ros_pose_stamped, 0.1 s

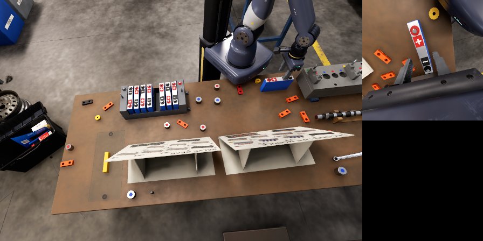R 287 73 987, 0 0 -100, -86 51 0, 46. Base. Camera 526 -678 1756, -39 21 -90, 58 81 -7
pose: {position: {x: 0.2869, y: 0.0734, z: 0.9874}, orientation: {x: -0.494, y: 0.870, z: 0.002, w: 0.001}}
gripper: {position: 0.0463}
base: {forward: 0.0000, left: 0.0000, turn_left: 0.000}

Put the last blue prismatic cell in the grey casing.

pose: {position: {x: 0.2862, y: 0.0727, z: 0.9813}, orientation: {x: -0.494, y: 0.870, z: 0.001, w: 0.001}}
base: {forward: -0.0001, left: 0.0001, turn_left: 0.000}
